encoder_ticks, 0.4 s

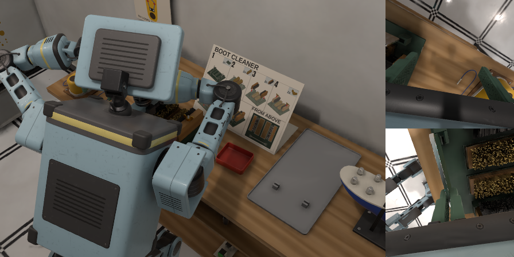R joints 129 4 -85 111 -84 93 32, 351 59 869, 0 1 -100, 97 -26 0, 5. L joints 151 68 -93 134 -67 99 -112, 359 281 947, -1 0 -100, 0 100 0, 110. Torso joints 293. Base. Camera -525 -587 1955, 62 31 -72, 43 -90 -3
3513,2090,1081,3311,1092,3106,2418,5,3770,2820,993,3572,1290,3176,771,110,293,0,0,2048

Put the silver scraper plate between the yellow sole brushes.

3491,2092,1057,3307,1063,3090,2415,0,3770,2820,993,3572,1290,3176,771,110,293,0,0,2048
